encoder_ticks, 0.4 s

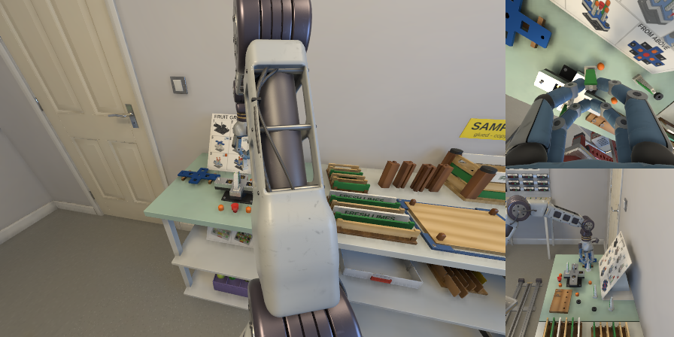R joints 44 30 86 0 64 77, 744 -414 163, 0 1 -100, -51 -86 -1, 12, tips 18 -12 146, 18 16 146, -18 6 145, -18 -5 146. Torso joints 315. Base. Head -52 31. Camera 295 119 511, 52 -68 -51, -79 -61 0
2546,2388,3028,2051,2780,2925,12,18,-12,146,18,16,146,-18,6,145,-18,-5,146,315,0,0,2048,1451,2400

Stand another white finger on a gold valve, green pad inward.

2559,2310,3149,2049,2734,2538,0,18,1,141,18,-4,138,-18,-10,137,-18,13,136,315,0,0,2048,1452,2401
